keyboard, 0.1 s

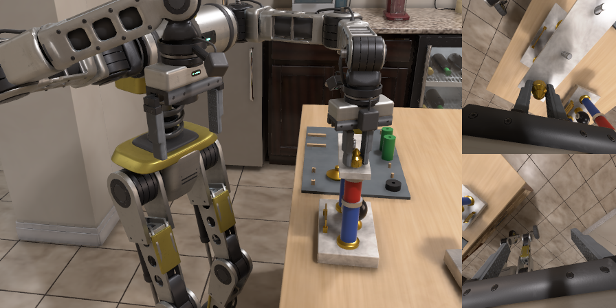R -73 302 676, 0 100 0, -65 0 -76, 110. L 233 432 846, 0 100 0, 98 0 20, 25. Camera 668, -1 44 90, 100 3 0

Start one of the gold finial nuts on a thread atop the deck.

L> w1 q11 z15
